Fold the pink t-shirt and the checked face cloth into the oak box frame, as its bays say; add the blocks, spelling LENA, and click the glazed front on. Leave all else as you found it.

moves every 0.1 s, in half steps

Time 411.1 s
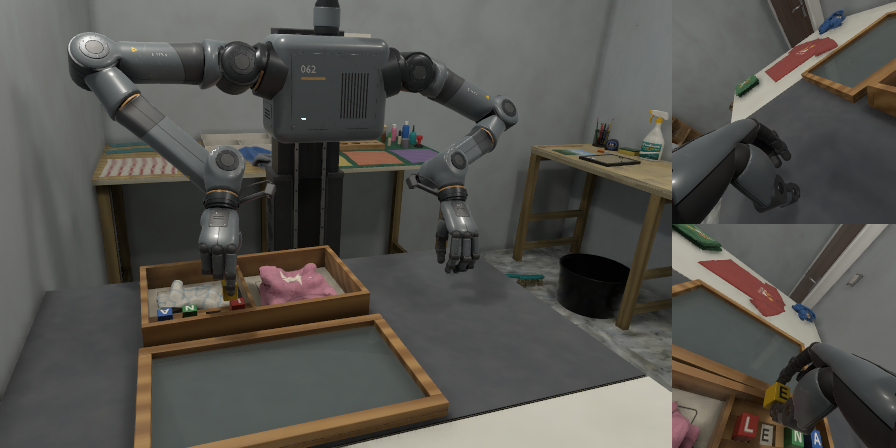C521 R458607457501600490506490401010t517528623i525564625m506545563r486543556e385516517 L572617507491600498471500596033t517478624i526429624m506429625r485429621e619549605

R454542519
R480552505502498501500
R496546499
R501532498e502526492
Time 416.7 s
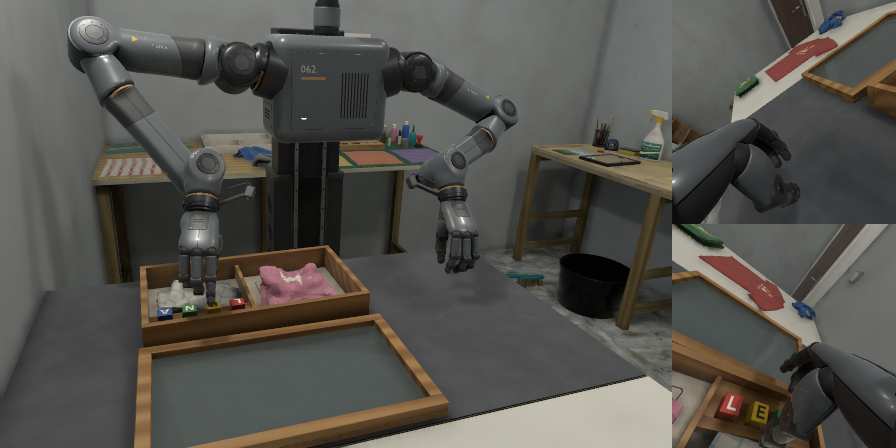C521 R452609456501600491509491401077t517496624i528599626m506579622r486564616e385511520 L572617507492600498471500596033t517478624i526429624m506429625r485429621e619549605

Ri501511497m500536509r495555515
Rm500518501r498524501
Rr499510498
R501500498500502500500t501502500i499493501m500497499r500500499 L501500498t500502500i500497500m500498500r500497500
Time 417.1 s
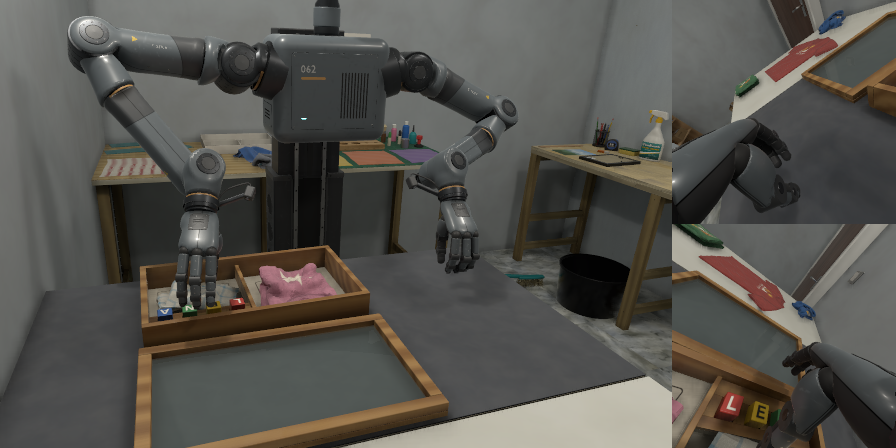C521 R452609456501600491508491401096t516488622i529606623m506606625r482604622e385511520 L572617507492600498471500596033t517478624i526429624m506428625r485429621e619549605

R498500491500506500500t500507501i499488501m500490499r501493499 L496498491500506500500t500506500i501494500m500494500r499494500
R494498482502510501500t500512502i499489501m500489500r501490499 L492494481500512500500m500495500
R492498469502516499500t500515501i499489500m500489500r501489500 L492490469498518499500
R492500461502520499500t500514500i499488500m500488500r501488500 L488488458498524499500
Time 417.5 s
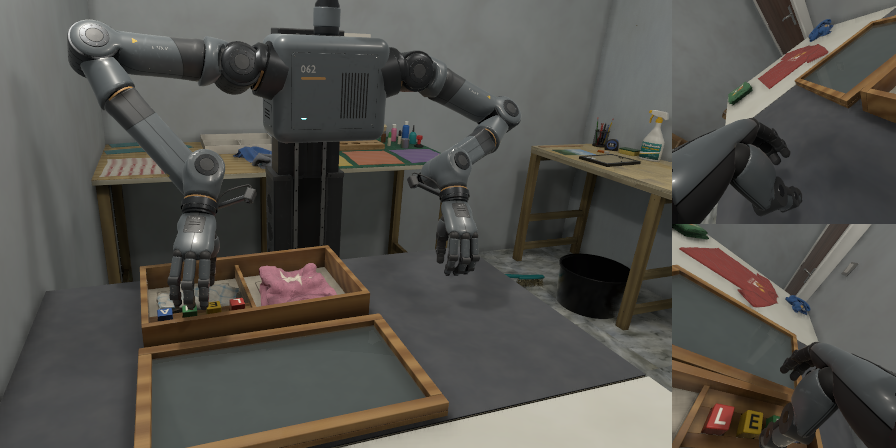C521 R451609452501600492499492400073t517502624i528591625m506592625r483593621e385512518 L571615502492600498481500598044t517483624i526423624m506423625r485423621e620549602

R489498454502524499500t500511500i499489500m500488500r501488500 L484488452498530499500
R488498451502526499500t500512500i499489500m500488500r501488500 L483490448498532499500
R489498449502528499500t500504500i500499500m500499500r501493500 L481490447498532501500
R488500451502528499500t500507500i500497500m500500499r500495500 L481490447496532501500
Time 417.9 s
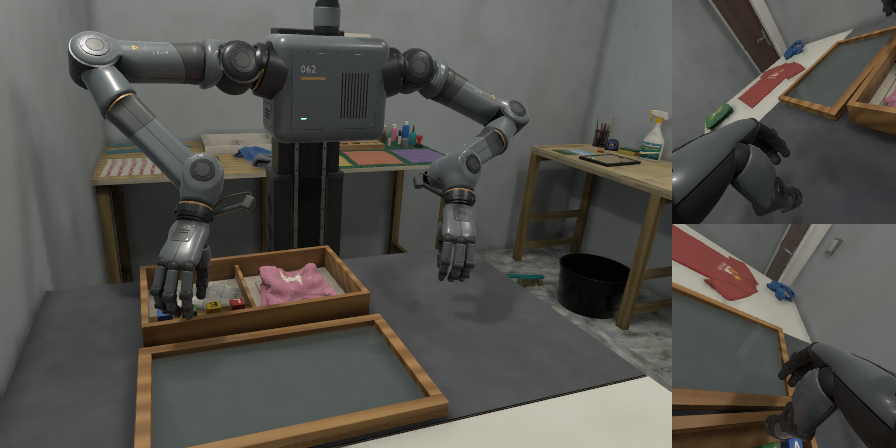C521 R448608441501600495479495402052t517513624i527581625m506582625r484580621e387518514 L567613491491600499505502600044t517484624i526423624m506423625r485423621e622549591

R490498452501528498500t500501500i500497500m500497500r500497500 L481492447496532499500
R490498452501528498500t500503500 L478494449498532499500
R489500454502528499500t500502500 L478494449498532499500
R491500456502528499500t500504500i500498500m500501500 L478496449496532501500
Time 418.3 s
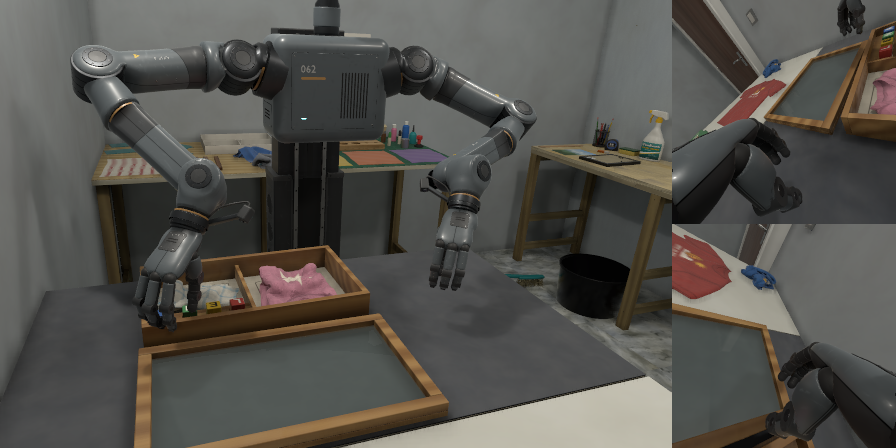C521 R446608431502600496459497409045t517516624i526577625m506578625r485577621e390524509 L562612480492600499529503596044t517484624i526423624m506423625r485423621e622548579

R491498456502528499500t500501500i500499500m500499500e522520471 L478496449496532501500
R490498458502528499500 L478496451498534499500
R492500459502528499500 L478498451498534499500
R494502461502528499500 L478500451498532499500
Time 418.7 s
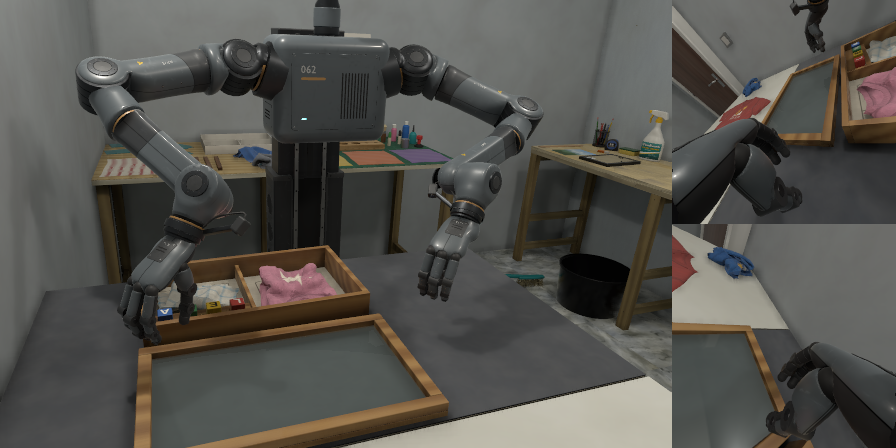C521 R444608422503600498440500420044t517516624i526576625m506577625r485577621e394528503 L558612469491600500552505585044t517484624i526423624m506423625r485423621e620545565

R494502461501528498500 L475500452498532501500
R494506461501528496500 L475502452498532501500e478482434
R494510461501528496500 L473506452498532499500
R493514463499528498500 L473508454500532500500
